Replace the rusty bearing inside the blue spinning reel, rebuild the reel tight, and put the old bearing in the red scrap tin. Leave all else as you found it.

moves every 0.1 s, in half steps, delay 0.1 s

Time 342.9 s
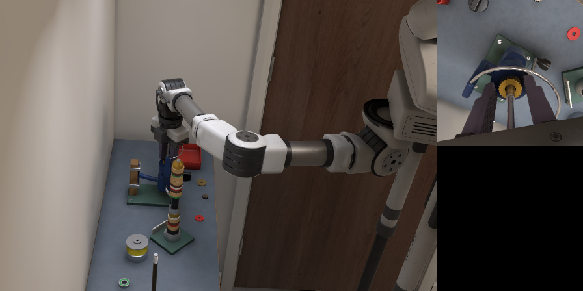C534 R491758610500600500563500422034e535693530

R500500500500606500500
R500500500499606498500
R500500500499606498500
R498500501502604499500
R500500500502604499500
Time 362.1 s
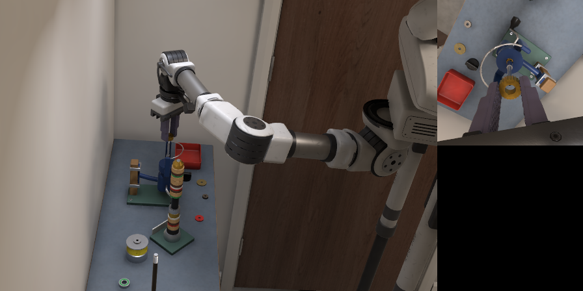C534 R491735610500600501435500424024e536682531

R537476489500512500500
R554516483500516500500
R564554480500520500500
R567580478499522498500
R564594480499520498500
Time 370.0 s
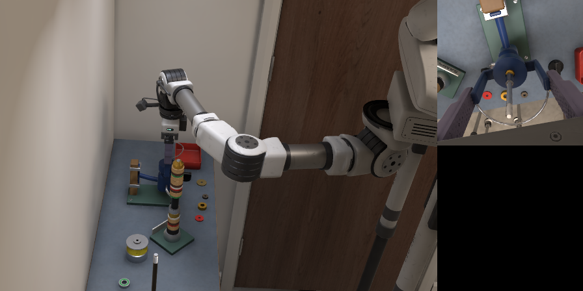C534 R491751610500600500497500600087e535695530

R500454500
R500434500
R500424500
R500418500
R498418501
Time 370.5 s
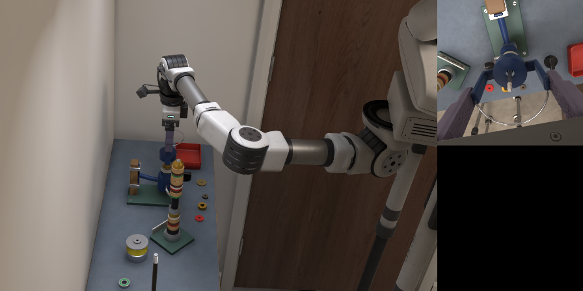C534 R491739610500600500497500600087e535689531

R498418501
R499420503
R497428508
R494442519
R488478539
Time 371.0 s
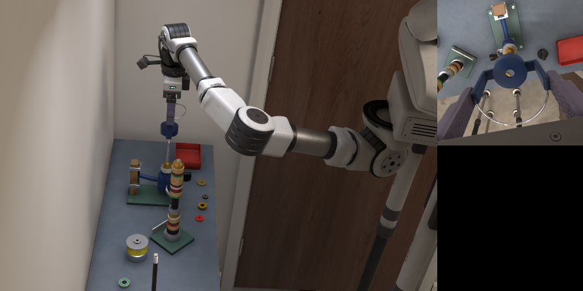C534 R491717610500600500497500600087e536678534

R483520553
R480560561
R480582563
R480594561
R484600554
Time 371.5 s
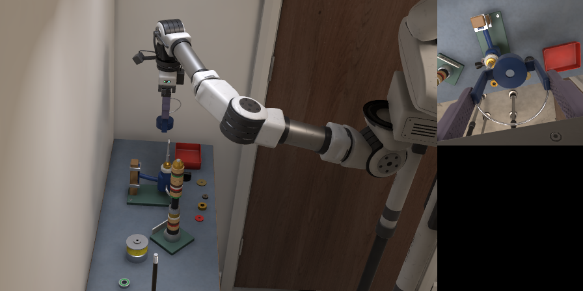C534 R487724624500600500497500600087e533682548

R487604546
R488608539
R492610529
R494610516
R499604507
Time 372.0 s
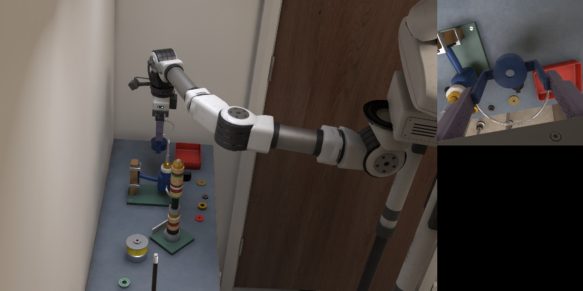C534 R483753636500600500497500600087e531696559

R501592502
R500564500
R500536500
R500514500
hold
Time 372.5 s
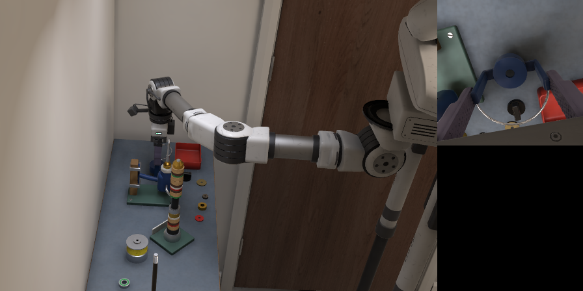C534 R483773637500600500497500600087e531706560

hold
R502510499
R502520499
R500520500
R500512500498500501521
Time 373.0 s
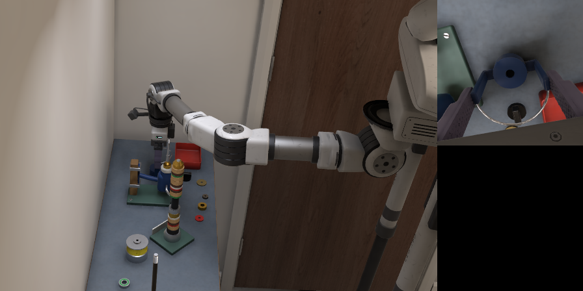C534 R483777637500600500497500600087e531707560

R500506500
hold
hold
hold
hold
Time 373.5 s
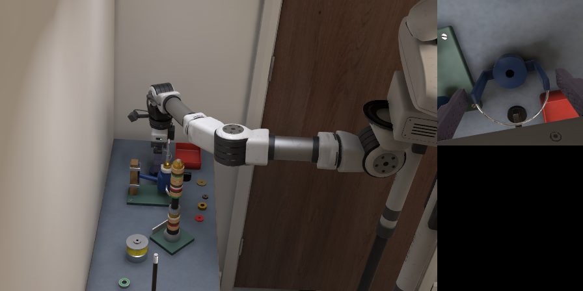C534 R483778637500600500497500600108e531708561

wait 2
R500480500
R499458498502498499460
R502438495501482497460
R506432488500462496460
R510432484503440492500
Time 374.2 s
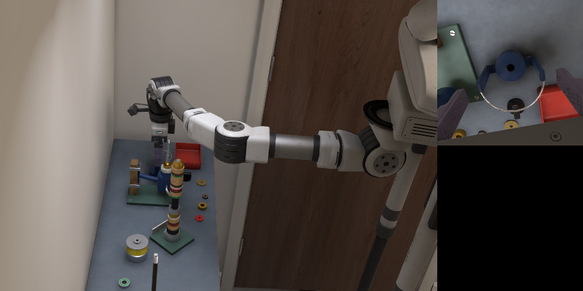C534 R483770636501600500491500600107e531704560

R512440479504424489460
R512448479506418490471e500490462
R510452480506418490500
R510456480507418492500
R510460480510418493500
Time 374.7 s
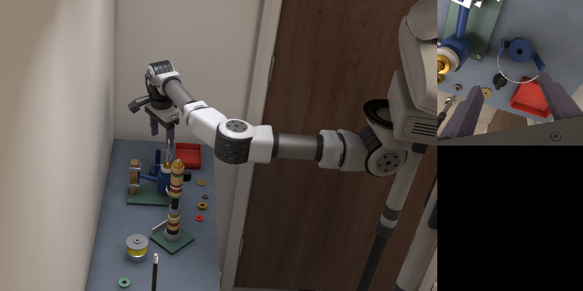C534 R486754631507600507431500573068e531699551

R509462478511418495500
R507462479512418497500
R506464479512418497500
R506466479511418499500
R505466478512418501500
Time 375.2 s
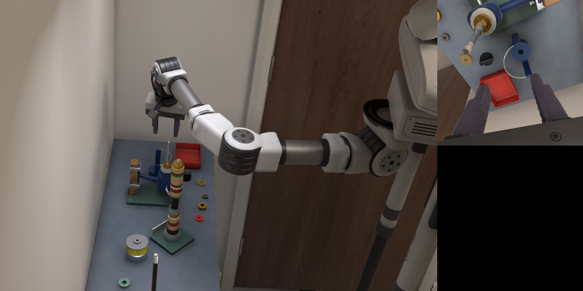C534 R488744626501598521400500505049e533695535

R505468478511418504500
R502470477511418504500
R501472475510418506500
R502476472509416509500
R504478471507416510500
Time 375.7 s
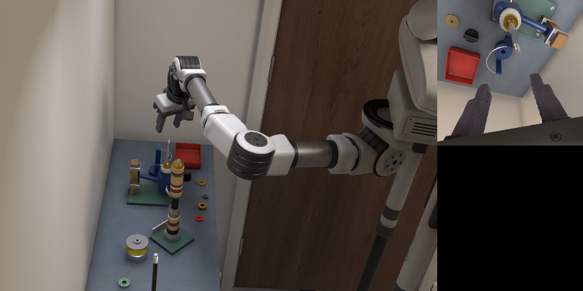C534 R489735619480595523424500435049e538687523

R504482471506418508500
R504488471504420509500
R505504473503428510500
R505522478500442509500
R504552485500466504500
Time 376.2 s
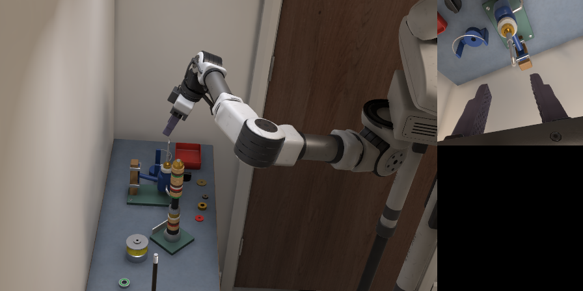C534 R490732612460591505488500401049e541678522

R502580495501486502500
R502598499
R500598500
R500572500
R500542500
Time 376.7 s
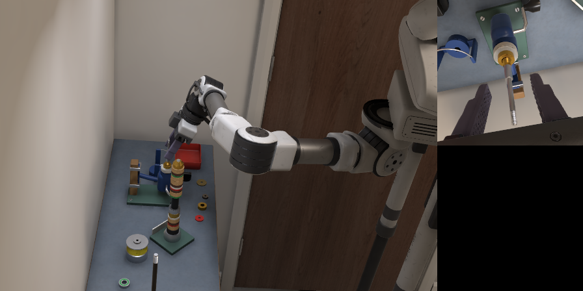C534 R490753610457591498504500400049e538686524

R502518499
hold
R500500500
hold
R500502500
R500514500
